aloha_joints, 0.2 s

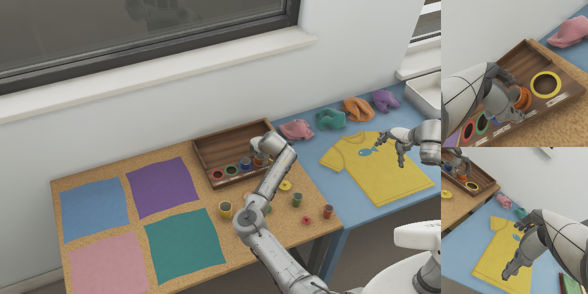R joints 41 71 -13 136 67 -99 58, 549 -331 207, 0 0 -100, 100 0 0, 104, tips 9 -10 133, 25 112 135, 7 113 135, -11 113 131. L joints 72 23 -57 67 40 -73 56, 840 50 49, 0 0 -100, -100 0 0, 61, tips 12 -12 134, 26 -89 136, 7 -89 135, -11 -44 69. Torso joints 572. Base. Camera -161 619 1338, 64 -25 -73, -38 -93 -2
[1.261, 0.399, -1.001, 1.161, 0.705, -1.280, 0.977, 0.59, 0.012, -0.012, 0.134, 0.026, -0.089, 0.136, 0.007, -0.089, 0.135, -0.011, -0.044, 0.069, 0.716, 1.239, -0.222, 2.373, 1.174, -1.735, 1.018, 1.00, 0.009, -0.010, 0.133, 0.025, 0.112, 0.135, 0.007, 0.113, 0.135, -0.011, 0.113, 0.131, 0.572, 0.000, 0.000, 0.000]

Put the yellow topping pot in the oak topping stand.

[1.261, 0.398, -1.001, 1.161, 0.705, -1.280, 0.977, 0.59, 0.012, -0.012, 0.134, 0.026, -0.090, 0.136, 0.007, -0.089, 0.135, -0.011, -0.044, 0.071, 0.716, 1.239, -0.223, 2.372, 1.174, -1.735, 1.018, 1.00, 0.009, -0.010, 0.133, 0.025, 0.112, 0.135, 0.007, 0.113, 0.135, -0.011, 0.113, 0.131, 0.572, 0.000, 0.000, 0.000]
